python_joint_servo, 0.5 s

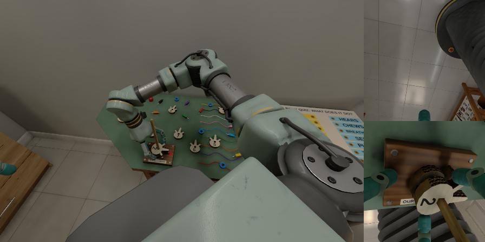R joints 85 22 -106 97 -116 107 8, 406 -120 48, -32 -19 -93, -79 -49 37, 72, tips 0 -43 146, 38 22 147, -39 23 147. L joints 125 54 -94 126 -101 120 -58, 347 241 340, 0 0 -100, 0 -100 0, 142, tips 0 82 147, 71 -41 147, -71 -41 147. Torso joints 327. Base. Head -34 50. Camera 88 -42 597, 53 -36 -77, -56 -83 0
right.servo_j([1.484, 0.388, -1.844, 1.696, -2.026, 1.874, 0.142])
right.gripper.move(0.072)
right.move_thumb(0.000, -0.043, 0.146)
right.move_index(0.038, 0.022, 0.147)
right.move_middle(-0.039, 0.023, 0.147)
left.servo_j([2.176, 0.942, -1.641, 2.193, -1.757, 2.102, -1.014])
left.gripper.move(0.142)
left.move_thumb(0.000, 0.082, 0.147)
left.move_index(0.071, -0.041, 0.147)
left.move_middle(-0.071, -0.041, 0.147)
torso.move(0.327)
base.move(0.000, 0.000, 0.000)
head.move(-0.599, 0.877)

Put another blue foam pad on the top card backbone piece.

right.servo_j([1.628, 0.354, -1.850, 1.595, -1.940, 1.918, -0.202])
right.gripper.move(0.073)
right.move_thumb(0.000, -0.045, 0.147)
right.move_index(0.038, 0.022, 0.146)
right.move_middle(-0.039, 0.022, 0.147)
left.servo_j([2.177, 0.942, -1.640, 2.195, -1.756, 2.102, -1.013])
